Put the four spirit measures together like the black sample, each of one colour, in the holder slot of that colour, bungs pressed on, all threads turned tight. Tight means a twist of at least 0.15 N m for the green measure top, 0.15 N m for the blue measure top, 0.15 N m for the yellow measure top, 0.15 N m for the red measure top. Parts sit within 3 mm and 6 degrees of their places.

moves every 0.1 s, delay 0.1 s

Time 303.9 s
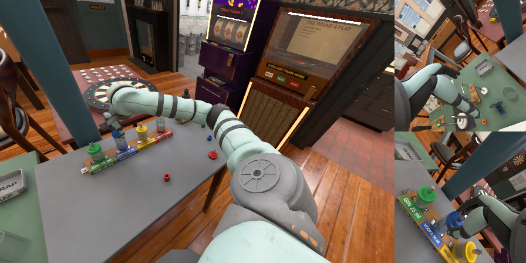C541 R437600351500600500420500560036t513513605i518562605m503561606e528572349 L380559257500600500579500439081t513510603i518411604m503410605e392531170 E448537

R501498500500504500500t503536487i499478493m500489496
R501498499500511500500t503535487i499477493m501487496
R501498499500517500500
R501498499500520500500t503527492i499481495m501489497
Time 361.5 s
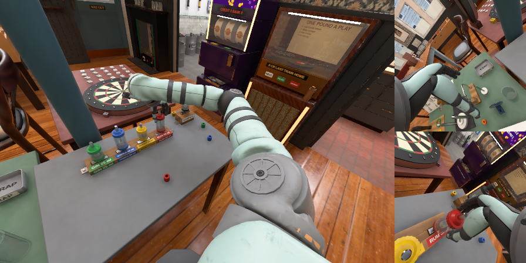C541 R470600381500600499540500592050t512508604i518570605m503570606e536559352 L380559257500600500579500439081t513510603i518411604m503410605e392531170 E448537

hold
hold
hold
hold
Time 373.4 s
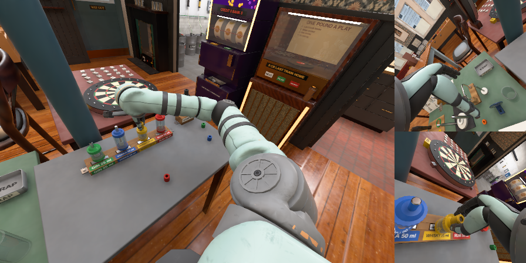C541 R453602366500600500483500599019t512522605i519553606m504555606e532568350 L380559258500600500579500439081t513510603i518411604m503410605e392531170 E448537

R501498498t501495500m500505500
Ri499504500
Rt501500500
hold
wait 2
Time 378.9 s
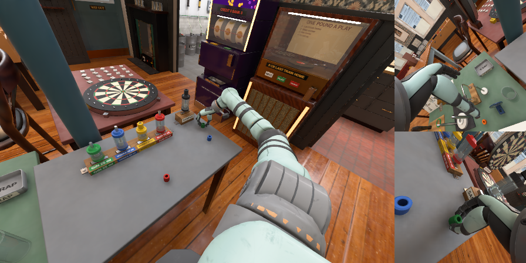C541 R523625404500600500402500518020t513523605i518556606m503555606e575583336 L380559258500600500579500439081t513510603i518411604m503410605e391531170 E448537

Rt500501499i500499499m500493499
Rt500508497i499495498m500497498
Rt501517494i499490496m500496497
Rt502525490i499486495m500494496
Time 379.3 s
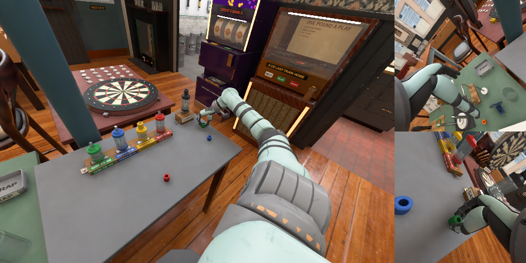C541 R523625404500600500402500518016t513523605i518553605m503551606e575583336 L380559258500600500579500439081t513510603i518411604m503410605e391531170 E448537

Rt502523491
Rt502520493i499488496m501493497
Rt501514496i499490497m501494498
hold
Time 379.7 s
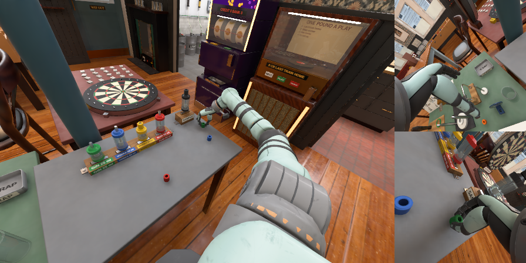C541 R523625404500600500402500518013t513527604i518552605m503552605e575583336 L380559258500600500579500439081t513510603i518411604m503410605e391531170 E448537

R500499499
R500497499t501515495
R500491498
R498484497
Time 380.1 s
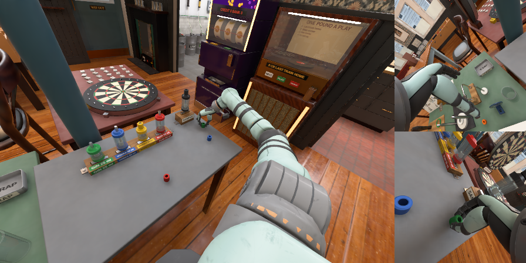C541 R523624404500600500402500518014t513526604i518552605m503552606e574583336 L380559258500600500579500439081t513510603i518411604m503410605e391531170 E448537

R494477495500499500500
R488472490500497500500
R481469485500496500500
R474469480500495500500t501518494i500489496m500494497
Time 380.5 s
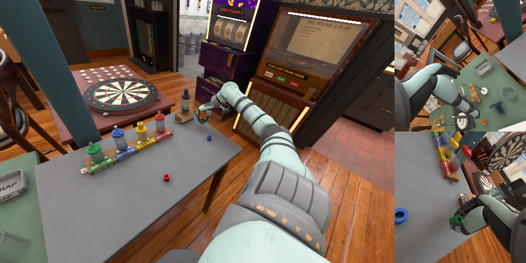C541 R520616402500600501401500516014t513526604i518552605m503552606e576579337 L380559258500600500579500439081t513510603i518411604m503410605e391531170 E448537

R467470477500493501500t502520493i500488496m501493497
R464473475499492501500t502522492i499487495m501492496
R463475473499493501500
R462476473500493500500t502521492
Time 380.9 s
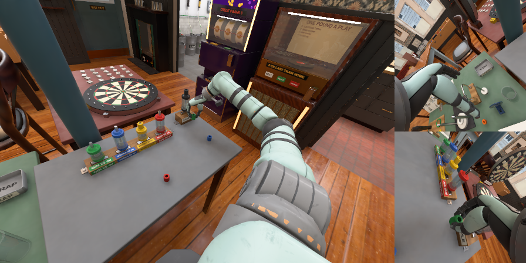C541 R506603393500600501400500506013t512526604i519552605m504552606e575573339 L380559258500600500579500439081t513510603i518411604m503410605e391531170 E448537

R461478473500492500500
R461480472499492501500e478498511
R460481471499492501500
R460482472500492501500
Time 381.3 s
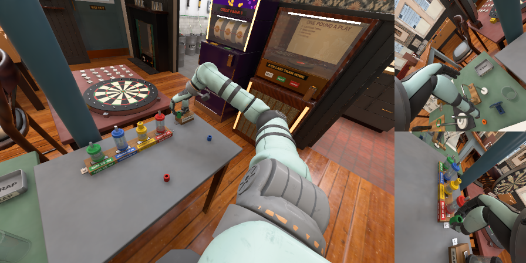C541 R489595381501600501400501495013t512526604i518552605m504552605e568569343 L380559258500600500579500439081t513510603i518411604m503410605e392531170 E448537

R460483472500492501500
R459484471500491501500
R458486471500491501500
R458487471499492501500
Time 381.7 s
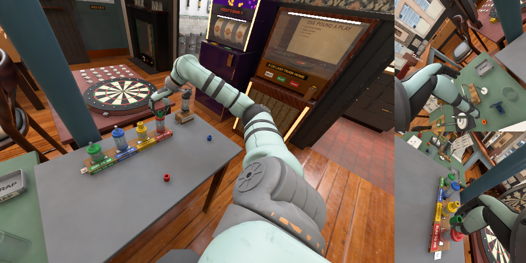C541 R471588369501600501402501482013t512526604i518552605m504552605e556568348 L380559258500600500579500439081t513510603i518411604m503410605e392531170 E448537

R459489470499492501500
R458490470500492501500e457505502
R458492471500492501500e454505500
R458494471500491501500t502519493i500488496e455502498
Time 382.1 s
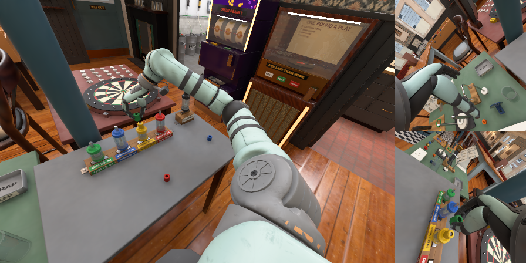C541 R452584357501600500405501470013t512526604i518552605m504552605e539568350 L380559258500600500579500439081t513510603i518411604m503410605e392531170 E448537

R458497471500491501500t503521492i500487495e455502495
R460500471500492501500e456504491
R462504472501493501500
R466509475501493501500
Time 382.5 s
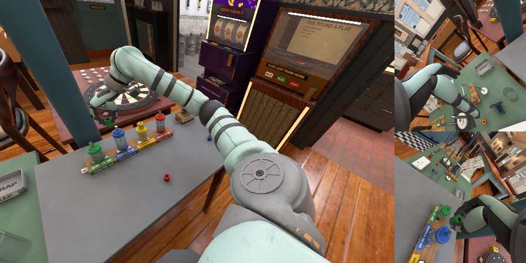C541 R434583344501600500409500458013t513526604i519551605m504552605e520569348 L380559258500600500579500439081t513510603i518411604m503410605e392531170 E448537

R474515481500495501500
R483518488500497501500
R492516494500498501500
R498511497t502517495i498491497m500493498
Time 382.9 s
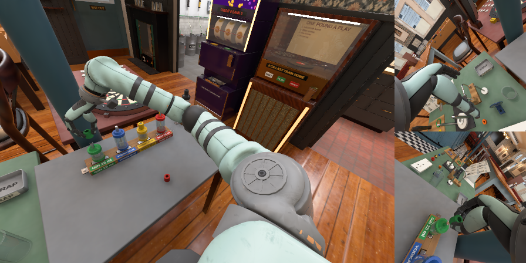C541 R422590336500600500413500451013t513526604i519551605m504552605e508573344 L380559258500600500579500439081t513510603i518411604m503410605e392531170 E448537

R501505499t502515495i498492497
Rm500494497
Rm500494497
hold
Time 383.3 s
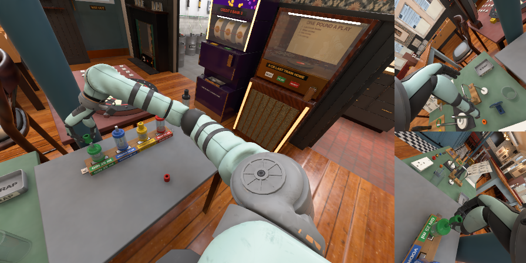C541 R421593335500600500413500450014t513526604i518552605m504552606e507575343 L380559258500600500579500439081t513510603i518411604m503410605e392531170 E448537

hold
hold
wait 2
R502500501
R503502502
